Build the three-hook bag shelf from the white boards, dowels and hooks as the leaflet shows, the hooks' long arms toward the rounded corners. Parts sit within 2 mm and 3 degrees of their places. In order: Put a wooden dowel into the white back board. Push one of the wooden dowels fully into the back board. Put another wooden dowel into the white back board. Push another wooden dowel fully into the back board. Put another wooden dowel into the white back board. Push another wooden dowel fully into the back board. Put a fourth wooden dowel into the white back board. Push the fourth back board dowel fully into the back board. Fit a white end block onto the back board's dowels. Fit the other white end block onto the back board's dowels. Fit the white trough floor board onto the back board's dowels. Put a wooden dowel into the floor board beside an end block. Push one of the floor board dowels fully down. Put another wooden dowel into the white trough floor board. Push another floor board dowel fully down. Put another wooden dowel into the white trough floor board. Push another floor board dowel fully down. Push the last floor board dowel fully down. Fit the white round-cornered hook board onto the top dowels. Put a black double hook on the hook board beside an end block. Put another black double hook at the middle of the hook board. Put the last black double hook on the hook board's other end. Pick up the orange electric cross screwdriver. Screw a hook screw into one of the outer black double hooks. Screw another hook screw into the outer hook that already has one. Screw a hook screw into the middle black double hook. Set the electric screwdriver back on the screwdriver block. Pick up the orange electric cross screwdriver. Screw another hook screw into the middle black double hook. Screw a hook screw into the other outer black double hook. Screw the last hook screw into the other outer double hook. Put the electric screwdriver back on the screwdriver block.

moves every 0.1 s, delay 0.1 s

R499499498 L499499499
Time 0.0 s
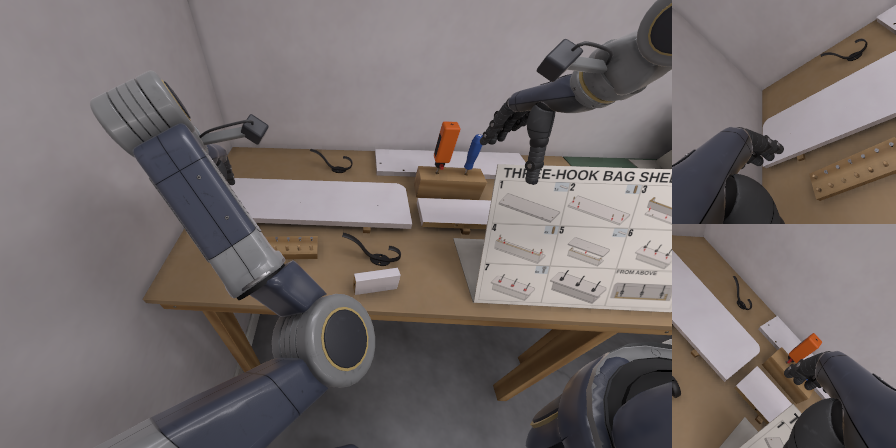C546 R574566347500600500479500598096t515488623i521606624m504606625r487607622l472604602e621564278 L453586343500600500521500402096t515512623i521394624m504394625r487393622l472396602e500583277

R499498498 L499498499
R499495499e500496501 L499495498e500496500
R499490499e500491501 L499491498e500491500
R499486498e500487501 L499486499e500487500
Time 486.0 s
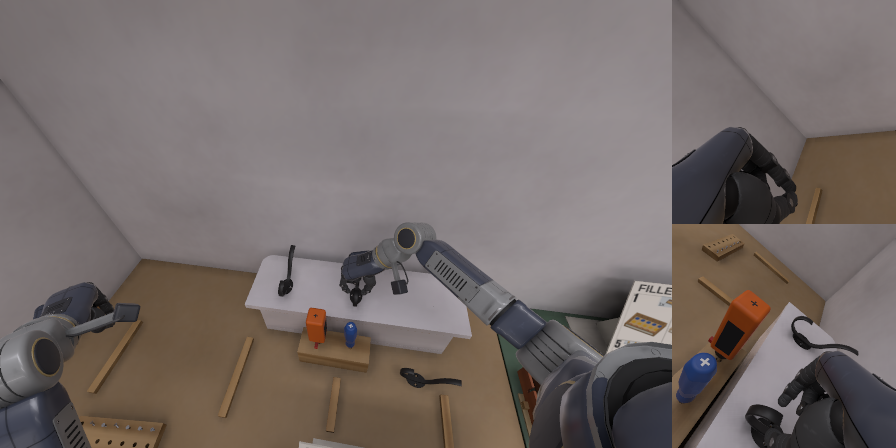C546 R516665344500600500401500513014t515527624i515567626m507544574r490540564l478540558e590616284 L400625304486597522551526418000t514459623i518448625m507457568r490459561l479460555e442637223

R500482499 L503494499499509501500t500506501i499494501m500500503r500500502l500500502
R502474500501504501500 L505492498499514502500t500514501i498485501m500500505r500501504l501502503
R504472501502509502500l501500501 L506490498499517502500t500516500i498483500m500500505r500501505
R506473502502513502500 L506489498499518501500r500501503l500501503
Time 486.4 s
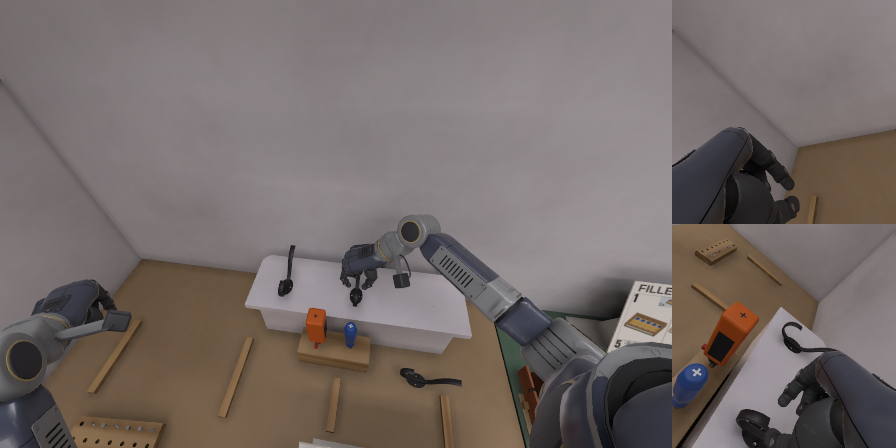C546 R517657344499600501402499517014t515527624i515567626m507544574r490540566l478539559e591615284 L401622304488597523537525411005t514468624i517439626m507457572r490460564l479461557e440637223

R507474503502516503500e509499492 L506489499499518501500t501505500r500500502
R507474503502518503500 L506491499499518502500i499499500
R508475503503518503500 L506491499498518502500
R508475503503517503500 L507491499498518502500t500499500
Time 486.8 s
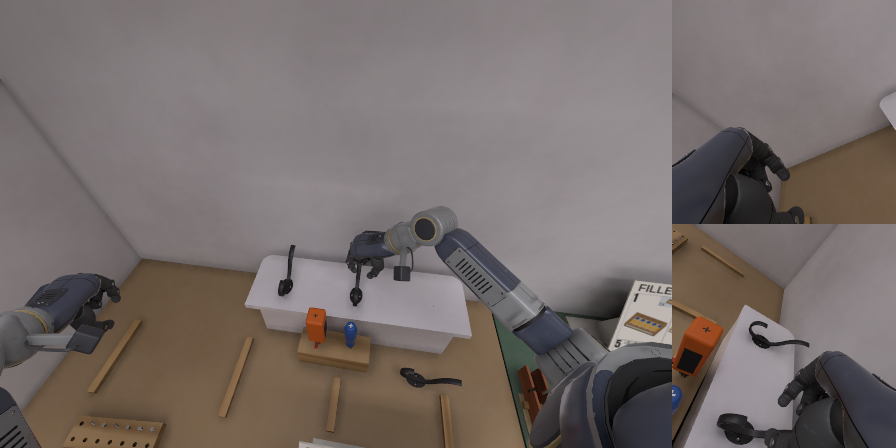C546 R519645346496600505409494541014t515527624i515567626m507544574r490540566l479539560e595615280 L404618305492597523511524404017t515476624i515430626m507457574r490460566l478461559e430635224

R508475503503517503500 L508492499499518501500
R507475503503518503500 L509494499499518501500
R508475503503518503500 L511496499499518502500
R508475503502517502500 L512497499499519502500
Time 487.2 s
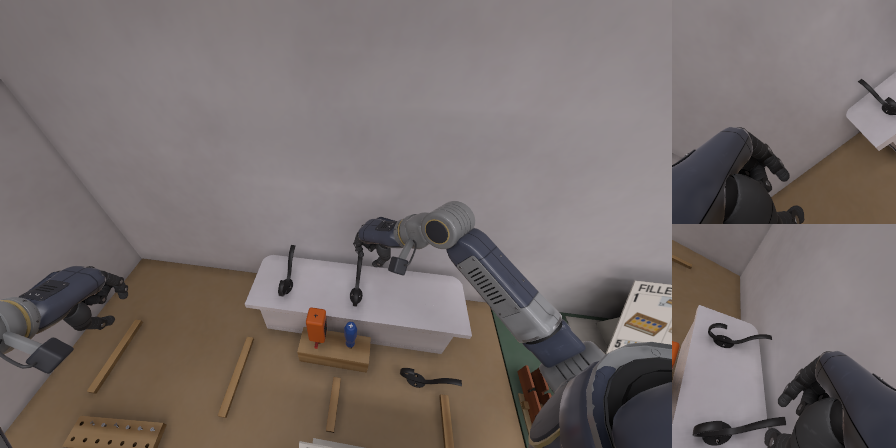C546 R523634349493599511424488563014t515527624i515567626m507544574r490540566l479539560e596617276 L408615305495597523483522404016t515475624i515431626m507457574r490460566l478461559e422632226

R508475503502517502500e501497504 L512498500498519501500
R507475503503517503500e500497505 L513499500498518501500e485492502
R507475504503517503500e498497506 L513500500499518502500
R507475503503518503500e497497509 L512500499499518502500
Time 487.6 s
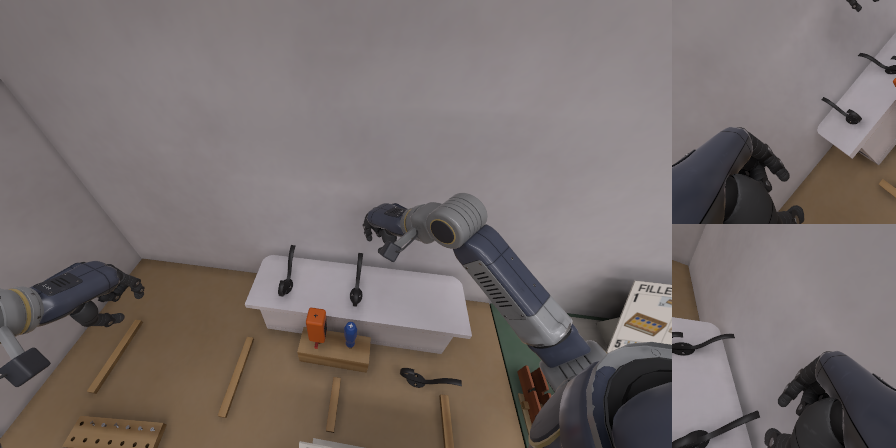C546 R526624351492598517443482580014t515527624i515567626m507544574r490540566l479539560e596616276 L414615305499598521456519412016t515475624i515431626m507457574r490460566l478461559e415629227

R507474503503518503500 L512500499499518502500
R507475503503517502500 L512500499498518501500
R507476503503516502500 L512499500498518501500
R506480502502514502500 L511499500499517502500e487490507
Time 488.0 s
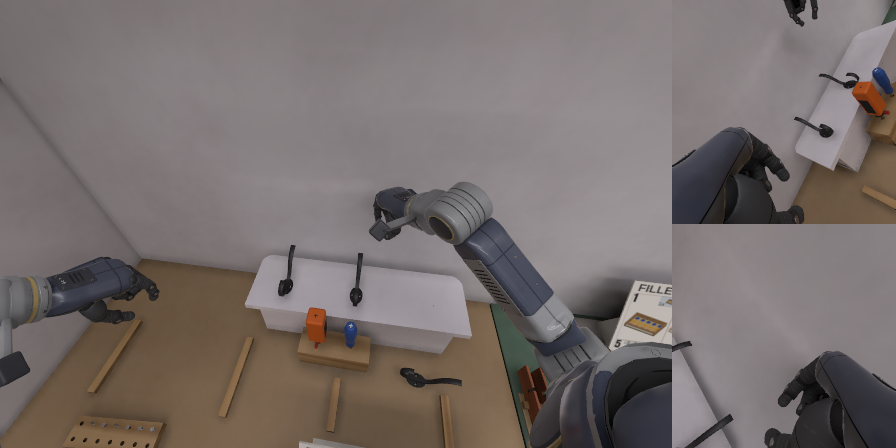C546 R529613353494597523467477591014t515527624i515567626m507544574r490540566l479539560e595615281 L419615305502598519433515427016t515475624i515431626m507457574r490460566l478461559e410626230

R504485501501510502500 L510499499499514501500e486489502
R503491500501506501500 L506500498499509501500e488491499
R502496499
L501499499
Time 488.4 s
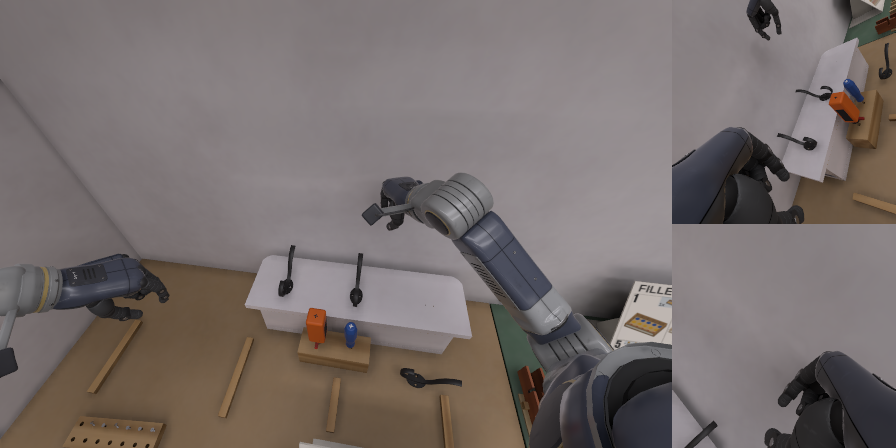C546 R531607354495597525480474595014t515527624i515567626m507544574r490540566l479539560e593613285 L422615305503599517421512440016t515475624i515431626m507457574r490460566l478461559e405622231

hold
hold
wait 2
R501501499 L501500498
hold
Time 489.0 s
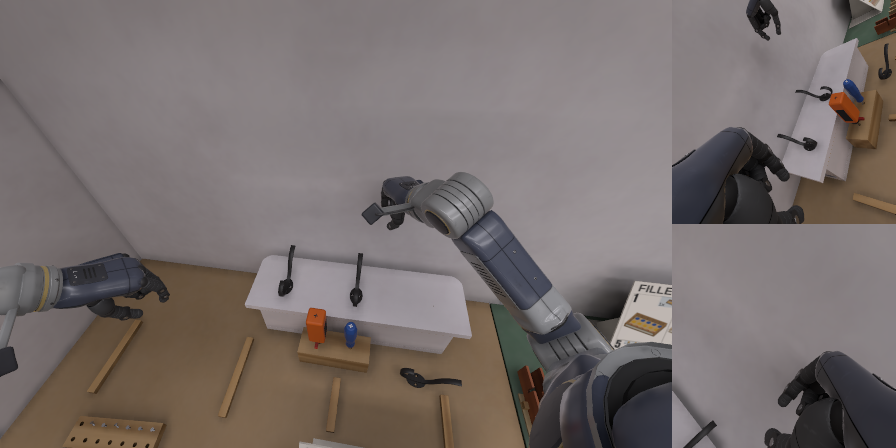C546 R531607354495597525480474595014t515527624i515567626m507544574r490540566l479539560e593612285 L422615305503599517421513440016t515475624i515431626m507457574r490460566l478461559e405622231

hold
hold
B500500498
B499500492
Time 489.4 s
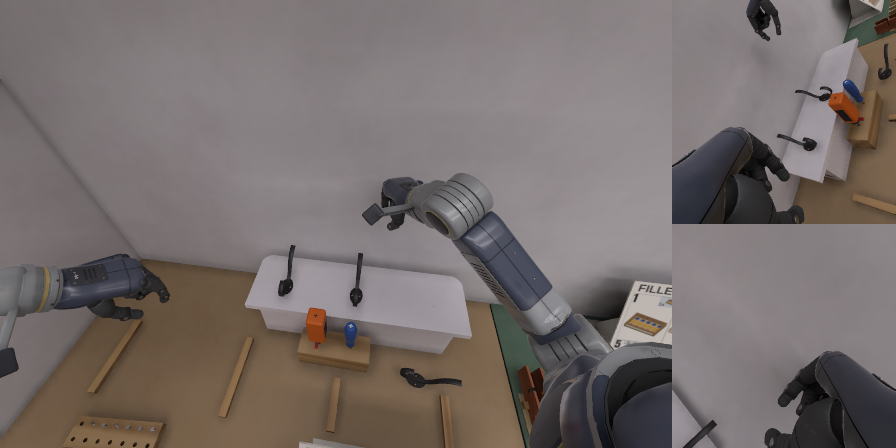C546 R531608354495597525480474595014t515527624i515567626m507544574r490540566l479539560e593613285 L423615305503599517421513440016t515475624i515431626m507457574r490460566l478461559e405622231

B499500482
B499500472
L502499499 B498500464
B497500456
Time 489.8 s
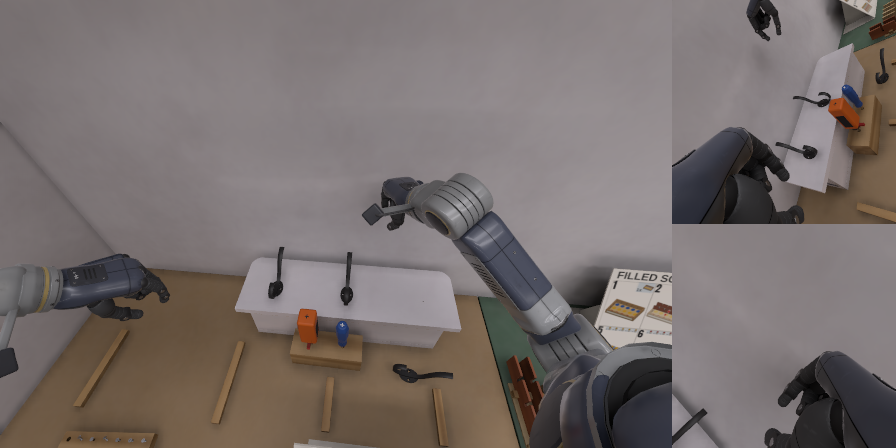C546 R531608354495597525480474595014t515527624i515567626m507544574r490540566l479539560e593613287 L423615305503599517421513440016t515475624i515431626m507457574r490460566l478461559e405622230

B497500448
B496499441
B496499435
B496500430
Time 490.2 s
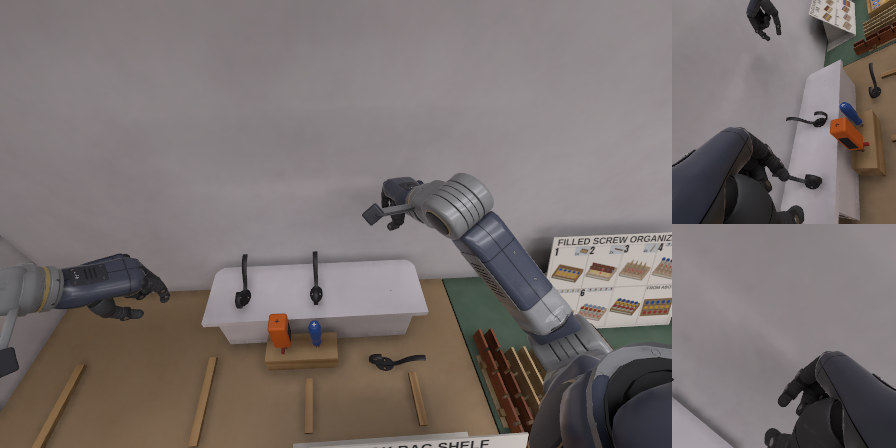C546 R531608354495597525480474595014t515527624i515567626m507544574r490540566l479539560e592613287 L423615305503599517421513440016t515475624i515431626m507457574r490460566l478461559e405622229

B496500426
B495500422
B495500420
B495500420
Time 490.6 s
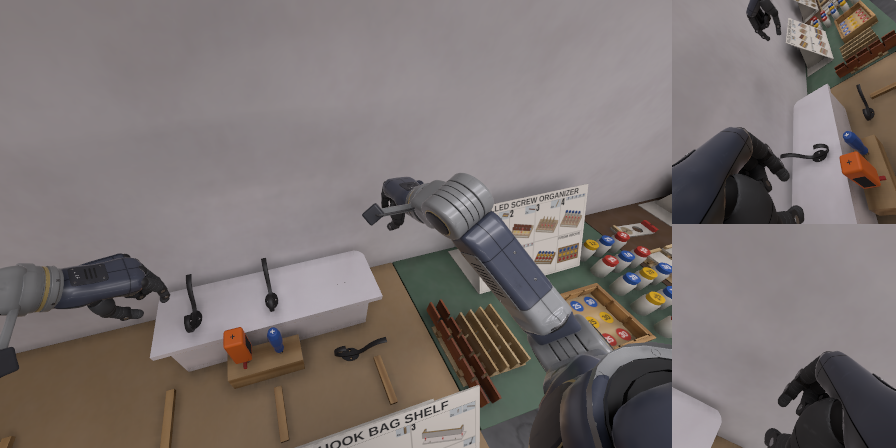C546 R531608354495597525480474595014t515527624i515567626m507544574r490540566l479539560e591613288 L423615305503599517421513440016t515475624i515431626m507457574r490460566l478461559e404622228

B495500420
B495500421
B495500423
B496500427
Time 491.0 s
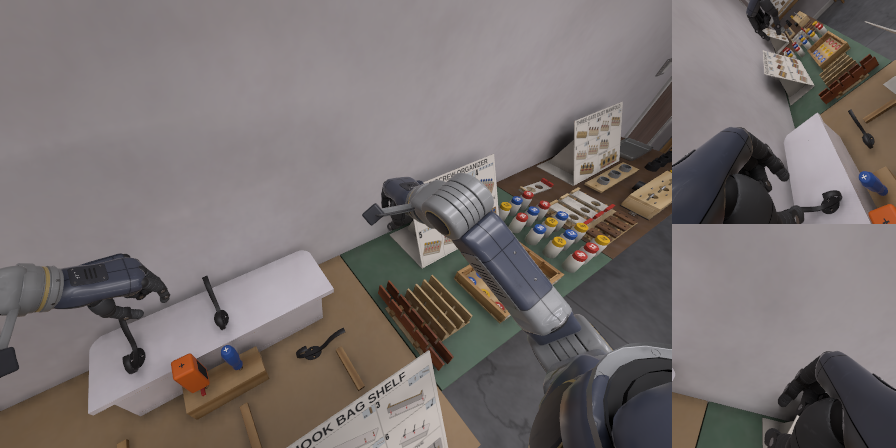C546 R531608354495597525480474595014t515527624i515567626m507544574r490540566l479539560e591613288 L423615305503599517421513440016t515475624i515431626m507457574r490460566l478461559e404622228

B496500432
B496499438
B497499444
B497500451
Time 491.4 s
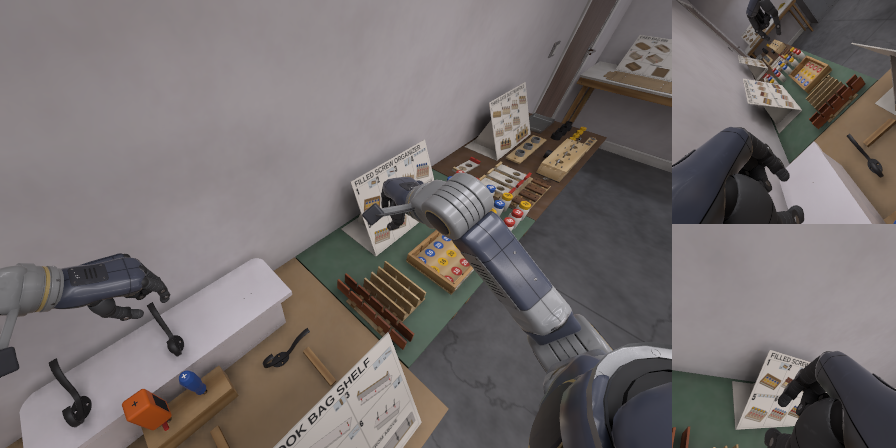C546 R531608354495597525480474595014t515527624i515567626m507544574r490540566l479539560e592613287 L423615305503599517421513440016t515475624i515431626m507457574r490460566l478461559e404622229

B497500459
B498500467
R499499498 B499500476
B499500486
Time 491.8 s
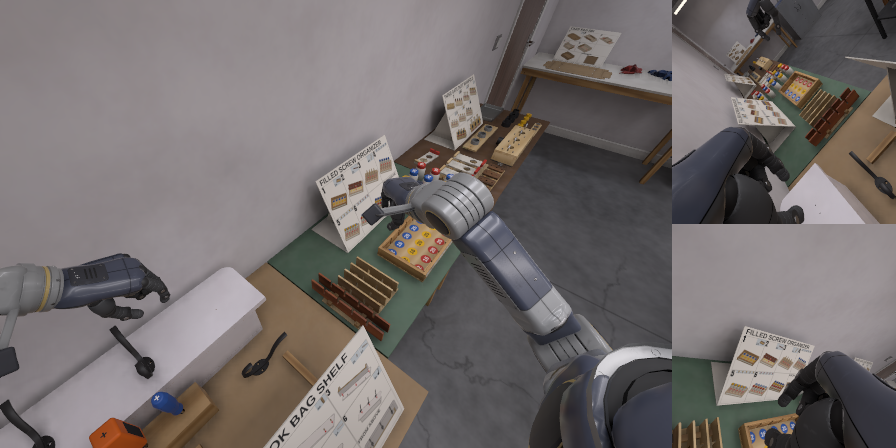C546 R531608354494597525480474595014t515527624i515567626m507544574r490540566l479539560e593613286 L423615305503599517421513440016t515475624i515431626m507457574r490460566l478461559e404622230

hold
hold
L500501499500501500500 B500500500
L503508499500505500500
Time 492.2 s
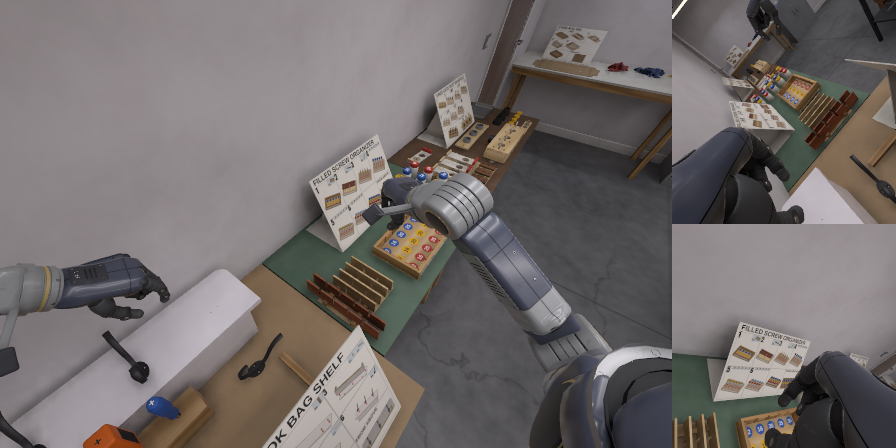C546 R531608354495597525480474595014t515527624i515567626m507544574r490540566l479539560e593613285 L423615305503599517421513440016t515475624i515431626m507457574r490460566l478461559e405622231

L506517498499509501500
L509524498499513502500
L510529499499516502500
L510532499499518502500
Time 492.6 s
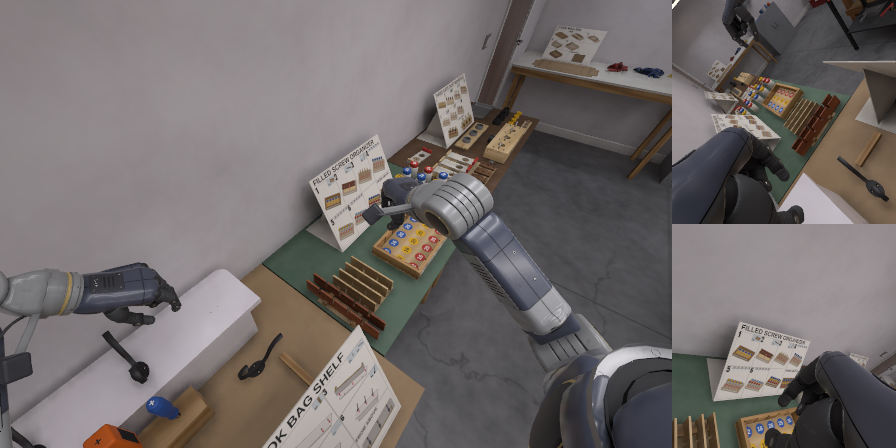C546 R531608354495597525480474595014t515527624i515567626m507544574r490540566l479539560e593613285 L425623305504599515412511453016t515475624i515431626m507457574r490460566l478461559e407624231

L510532499499518502500
L510531499499517502500
L510531499498517502500
L510531499498517502500
